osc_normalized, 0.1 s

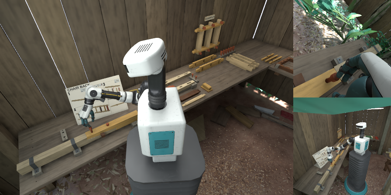R 431 -306 161, 0 0 -100, 48 88 0, 29, tips 15 25 124, 24 69 126, 6 69 125, -10 40 66, -22 39 60. Base. Camera 23 465 1019, 2 -76 -65, -100 3 -6

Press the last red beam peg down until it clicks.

[-0.003, 0.001, -0.035, 0.000, 0.000, 0.000, 0.40, 0.000, 0.000, 0.000, 0.000, 0.000, 0.000, 0.000, 0.000, 0.000, 0.000, 0.000, 0.000, 0.000, 0.000, 0.000, 0.000, 0.000, 0.000]
